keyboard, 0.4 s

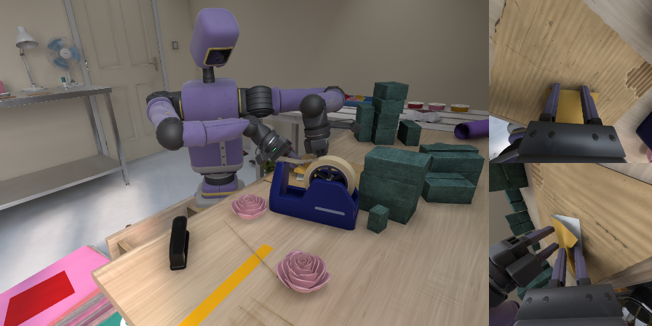R 140 312 731, 75 62 -24, -59 79 19, 13. L 213 316 712, 23 97 -8, -31 0 -95, 32. Camera 498, -2 38 93, 100 5 0

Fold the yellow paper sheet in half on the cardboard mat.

R> s1 L> a1 r5 s3 j1 z27
